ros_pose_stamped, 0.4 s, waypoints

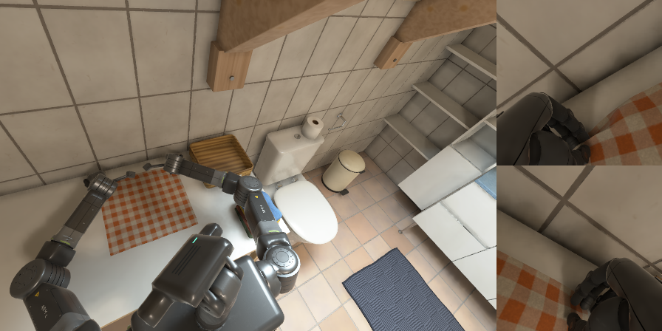R 663 -133 15, 1 -7 -100, 97 -24 3, 11, tips 16 38 122, 21 63 124, 4 66 124, -13 64 122, -27 65 109. L 664 147 14, 7 2 -100, -98 -18 -8, 0, tips 16 -42 122, 20 -57 125, 4 -57 125, -12 -53 122, -28 -54 109. Base. Camera -13 90 994, 45 -46 -76, -48 -85 23
right_pose: {position: {x: 0.6634, y: -0.1334, z: 0.0145}, orientation: {x: 0.787, y: 0.616, z: -0.015, w: 0.030}}
right_gripper: {position: 0.0108}
right_thumb: {thumb_x: 0.0158, thumb_y: 0.0385, thumb_z: 0.1216}
right_index: {index_x: 0.0205, index_y: 0.0629, index_z: 0.1244}
right_middle: {middle_x: 0.0044, middle_y: 0.0656, middle_z: 0.1242}
right_ring: {ring_x: -0.0128, ring_y: 0.0639, ring_z: 0.1217}
right_little: {little_x: -0.0272, little_y: 0.0655, little_z: 0.1094}
left_pose: {position: {x: 0.6642, y: 0.1468, z: 0.0144}, orientation: {x: -0.766, y: 0.641, z: -0.023, w: 0.030}}
left_gripper: {position: 0.0000}
left_thumb: {thumb_x: 0.0156, thumb_y: -0.0420, thumb_z: 0.1222}
left_index: {index_x: 0.0205, index_y: -0.0570, index_z: 0.1246}
left_middle: {middle_x: 0.0038, middle_y: -0.0568, middle_z: 0.1247}
left_ring: {ring_x: -0.0125, ring_y: -0.0526, ring_z: 0.1219}
left_little: {little_x: -0.0280, little_y: -0.0545, little_z: 0.1092}
base: {forward: 0.0000, left: 0.0000, turn_left: 0.000}

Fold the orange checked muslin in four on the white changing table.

right_pose: {position: {x: 0.6609, y: -0.1328, z: 0.0142}, orientation: {x: 0.787, y: 0.616, z: -0.011, w: 0.034}}
right_gripper: {position: 0.0166}
right_thumb: {thumb_x: 0.0149, thumb_y: 0.0303, thumb_z: 0.1241}
right_index: {index_x: 0.0206, index_y: 0.0636, index_z: 0.1257}
right_middle: {middle_x: 0.0042, middle_y: 0.0638, middle_z: 0.1253}
right_ring: {ring_x: -0.0128, ring_y: 0.0613, ring_z: 0.1217}
right_little: {little_x: -0.0274, little_y: 0.0638, little_z: 0.1094}
left_pose: {position: {x: 0.6642, y: 0.1469, z: 0.0137}, orientation: {x: -0.766, y: 0.641, z: -0.023, w: 0.030}}
left_thumb: {thumb_x: 0.0159, thumb_y: -0.0480, thumb_z: 0.1201}
left_index: {index_x: 0.0202, index_y: -0.0512, index_z: 0.1227}
left_middle: {middle_x: 0.0039, middle_y: -0.0551, middle_z: 0.1236}
left_ring: {ring_x: -0.0125, ring_y: -0.0531, ring_z: 0.1219}
left_little: {little_x: -0.0279, little_y: -0.0550, little_z: 0.1092}
